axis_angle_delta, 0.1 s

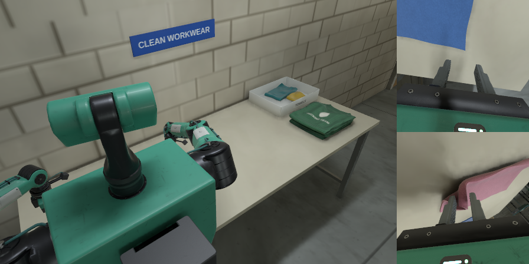R 653 -344 46, -40 51 -76, -91 -13 39, 26. L 542 216 184, -1 0 -100, -100 0 1, 46. Base. Camera -358 76 1025, 69 -44 -58, -57 -82 -5

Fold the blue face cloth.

right position: 0.7 -0.8 1.4; rotation: -0.24 -0.68 0.70 0.1
left position: 0.0 0.0 0.0
base: 0.0 0.0 0.0
